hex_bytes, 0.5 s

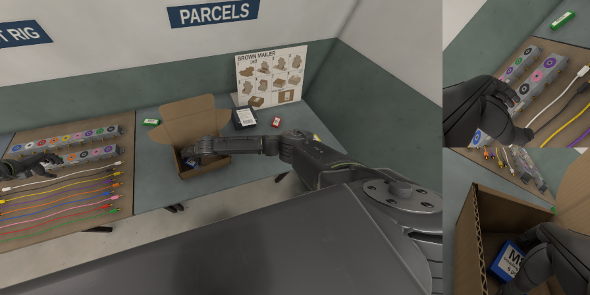R -141 641 316, 0 100 0, -91 0 41, 81, tips 13 -11 103, 18 88 105, 3 89 105, -11 90 102, -23 85 87. L -640 534 229, 0 100 0, 17 0 -98, 44, tips 13 -11 105, 18 -68 105, 3 -68 105, -10 -68 102, -23 -71 92. Base. Head -16 58. Camera 661, 0 85 52, 100 0 0

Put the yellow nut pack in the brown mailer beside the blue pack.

7FD7FA4E780080080000080080080080080080080080080080080080080080080080080080080080080072D800800800800800800800800800800800800800800800800800800800800
